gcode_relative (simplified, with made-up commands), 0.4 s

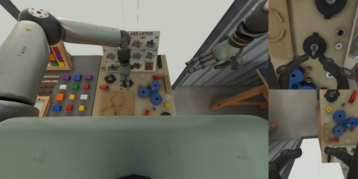R 411 -362 330, 0 0 -100, 0 100 0, 45, tips 0 -32 129, 23 101 131, 0 30 130, -23 101 131. L 513 53 87, -8 1 -100, 99 -8 -8, 21, tips 0 22 145, 23 -101 131, 0 -17 146, -23 -101 131. Base. Camera 117 -3 726, 42 0 -91, -1 -100 0

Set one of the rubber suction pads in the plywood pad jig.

T1 G91 G1 X0.0 Y0.0 Z0.0 A0.0 B0.0 C0.0 S45.0
T1 M100 (index) 0.0 0.4 -1.0
T1 M100 (ring) 0.0 0.4 -1.0
T2 G91 G1 X-0.6 Y0.1 Z-3.8 A0.0 B0.0 C0.5 S21.6
